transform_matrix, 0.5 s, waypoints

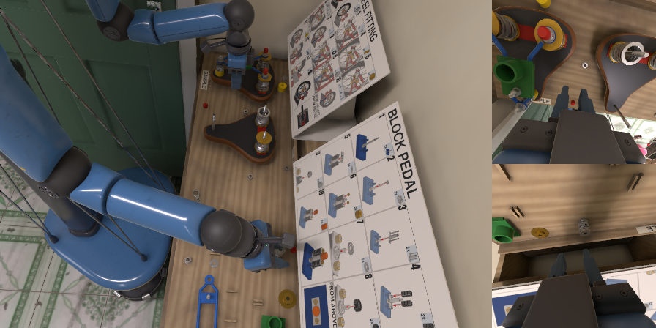R 585 -314 109, 64 7 -77, -10 99 1, 34. L 458 202 124, 5 -1 -100, 0 -100 1, 22. Base. Camera 432 -544 865, 7 52 -85, 99 3 11
right matrix: -0.763 -0.104 0.638 0.585 -0.074 0.995 0.073 -0.314 -0.643 0.009 -0.766 0.109; gripper: 0.034
left matrix: 0.999 0.002 0.051 0.458 0.002 -1.000 -0.006 0.202 0.051 0.006 -0.999 0.124; gripper: 0.022
base: 0.000 0.000 0.000

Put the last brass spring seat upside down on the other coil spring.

right matrix: -0.766 -0.001 0.642 0.602 -0.002 1.000 0.000 -0.391 -0.642 -0.002 -0.766 0.072
left matrix: 0.999 0.002 0.050 0.458 0.002 -1.000 -0.005 0.202 0.050 0.005 -0.999 0.124
